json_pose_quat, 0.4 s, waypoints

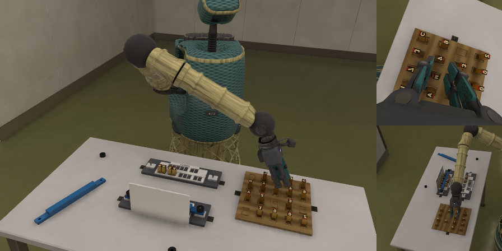R 689 208 960, 13 41 -90, 95 -30 1, 34. Base. Camera 1622 -180 1703, -87 4 -49, 3 100 2
{"arm": {"position": [0.689, 0.208, 0.960], "rotation": [0.128, -0.786, -0.578, -0.180], "gripper": 0.034}, "base": [0.000, 0.000, 0.000]}

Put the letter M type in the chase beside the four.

{"arm": {"position": [0.688, 0.208, 0.943], "rotation": [0.130, -0.788, -0.575, -0.177]}}
